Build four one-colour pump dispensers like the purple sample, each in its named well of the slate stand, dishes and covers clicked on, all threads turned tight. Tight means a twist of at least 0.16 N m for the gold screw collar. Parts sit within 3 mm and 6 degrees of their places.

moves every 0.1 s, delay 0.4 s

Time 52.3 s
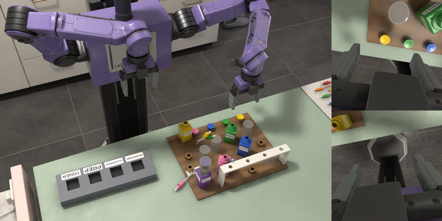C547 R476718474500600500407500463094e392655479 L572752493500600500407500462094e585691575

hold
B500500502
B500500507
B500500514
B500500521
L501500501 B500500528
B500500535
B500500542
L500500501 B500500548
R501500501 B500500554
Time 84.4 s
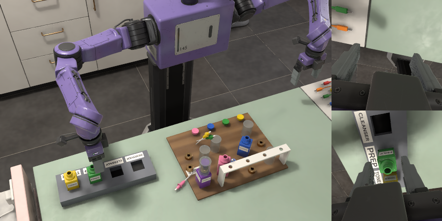C547 R443751423501600500538500407052e412705501 L637752527500600500409500458094e647691610

R573499518500487499500
R573500518500487499500
R573501518500487499500
R573501518500488500500e536487479
R574501518500488500500e539489479
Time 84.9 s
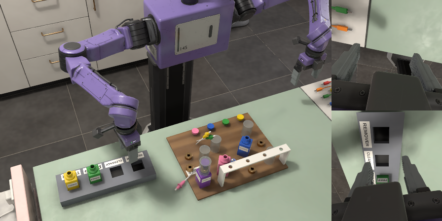C547 R470747429500600500552500415055e418700495 L637752527500600500409500458094e647691610

R574500518500488499500e543491479
R574499518500488499500e545491481
R573500518500488499500
R573500518500488499500
R574500518500488499500
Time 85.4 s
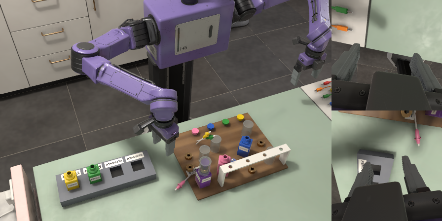C547 R496747435499600500564501423055e431695488 L637753527500600500409500458094e647691610

R574500517500487499500e558496489
R574500517500487499500e561498492
R574501517500487500500e563503495
R573501517499487500500e564504499
R572504517499488499500
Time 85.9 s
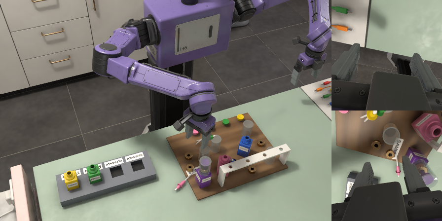C547 R527747443500600501577501436055e450691481 L637752527500600500409500458094e647691610

R569506517499488499500
R559509514500490499500
R545510511500492499500
R528508506
hold
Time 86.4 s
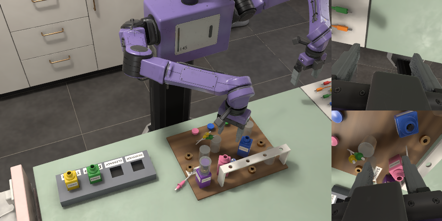C547 R555748450499600500587501450055e475691479 L637753527500600500409500458094e647691610

hold
hold
hold
hold
hold
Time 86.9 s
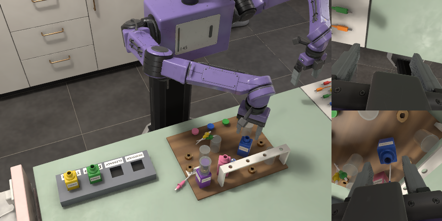C547 R570751454500600501591501458055e491694482 L637753527500600500409500458094e647691610

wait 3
R500511500
R500522500e499511497
R499532500e499517495
R499535499e499519495
R499533500499501500500
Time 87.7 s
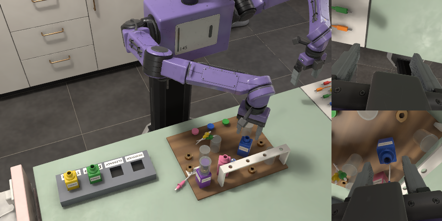C547 R570751453500600500591500458055e491694482 L637753527500600500409500458094e647691610

R500528500
R500519501
R500511500500500500500
hold
hold
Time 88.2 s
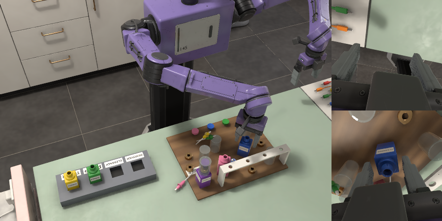C547 R569762453500600500590500457055e491699481 L637753527500600500409500458094e647691610

hold
R500500500500500500460
R500499501500500500460
R500500500500500500460
hold
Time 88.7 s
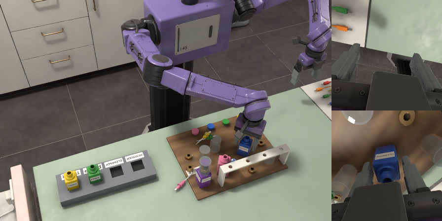C547 R570766453500600500590500457055e491701480 L637753527500600500409500458094e647691610

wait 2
R499490500
R497480500
R492469499500502500500
R485463497500504500500
R473457494500507500500e474478498
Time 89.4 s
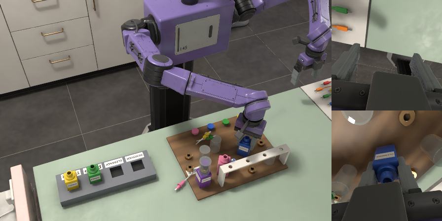C547 R570766453500600500590500457039e491701480 L637753527500600500409500458094e647691610

R460453491500509500500e462476497
R448454489500511500500e452475498
R439458487501512500500e446477500
R432467486501514501500e442482502
R428476485501514501500e439488504
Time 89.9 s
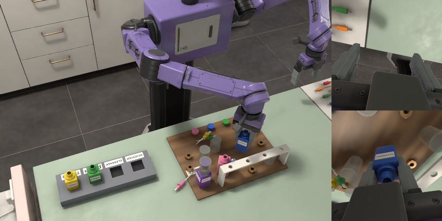C547 R567757453500600500589500455039e487695481 L637753527500600500409500458094e647691610

R425485484501514501500e438494506
R424492483500514501500e439499508
R423497483500514501500e440504511
R423499483500514501500e442507513
R422500484501514501500e445509516
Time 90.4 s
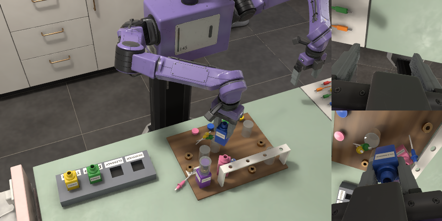C547 R544740448501600500580499440039e466687480 L637752527500600500409500458094e647691610

R423500484501513501500e448511518
R422501484501513501500e451512520
R423502483500513501500e455515520
R423506483500514501500
R424511483500514501500
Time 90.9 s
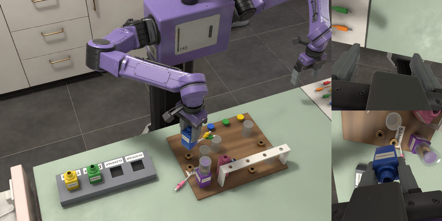C547 R514738441500600499568499427039e442688484 L637752527500600500409500458094e647691610

R426519484500514501500
R428527485500514500500
R434535486500514500500
R440540487500513500500
R452538490500511501500
